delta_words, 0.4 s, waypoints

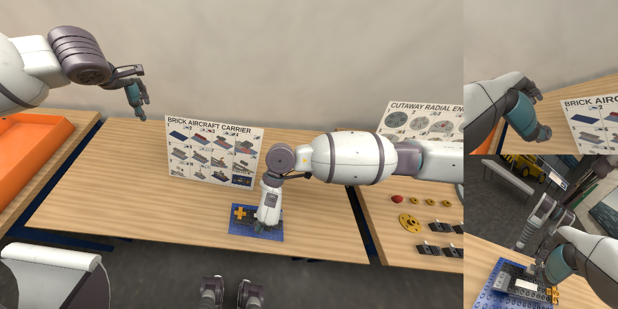R 114 614 148, -6 100 -4, -31 -6 -95, 6, tips 21 43 153, 30 69 154, 6 71 155. L -321 384 482, 0 100 0, 24 0 -97, 69, tips 21 -13 153, 30 -103 155, 6 -102 154. Base. Camera 734, 0 81 58, 100 0 0

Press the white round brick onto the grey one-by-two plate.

R right 4 up 37 away 4 tipnear 1 ccw 1 open 9t500496500i499505500m501504499 L right 0 tipaway 0 close 1t499501500m500500500 B500500500
